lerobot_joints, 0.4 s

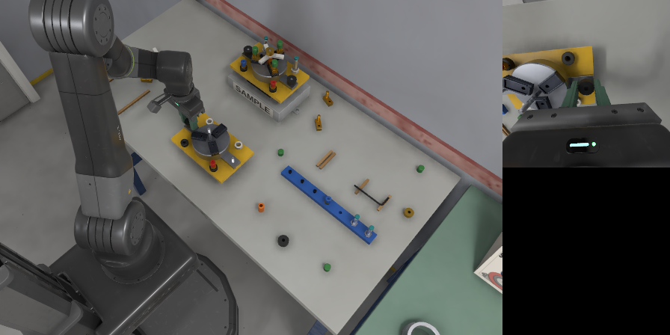R joints -35 33 107 -1 41 -144, 414 170 78, 0 -1 -100, 0 100 -1, 29. Torso joints 487. Base. Camera 34 -464 1068, 35 35 -87, 69 -72 -1
{"j1.pos": -35.4, "j2.pos": 32.7, "j3.pos": 106.6, "j4.pos": -0.7, "j5.pos": 41.0, "j6.pos": -144.2, "grip.pos": 26, "t1.pos": 487.1, "forward.pos": 0.0, "left.pos": 0.0, "turn_left.pos": 0.0}

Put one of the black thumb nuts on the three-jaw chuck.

{"j1.pos": -35.3, "j2.pos": 33.1, "j3.pos": 106.6, "j4.pos": -0.4, "j5.pos": 40.6, "j6.pos": -127.1, "grip.pos": 0, "t1.pos": 487.0, "forward.pos": 0.0, "left.pos": 0.0, "turn_left.pos": 0.0}
